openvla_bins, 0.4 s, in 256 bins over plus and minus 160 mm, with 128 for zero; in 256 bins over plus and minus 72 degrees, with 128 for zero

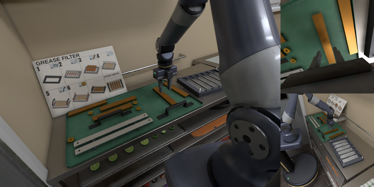R 131 -24 694, 10 85 52, 91 -29 30, 41. Base. Camera 417, -10 -85 -52

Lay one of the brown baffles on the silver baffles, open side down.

129 132 131 128 128 128 95 128 128 128
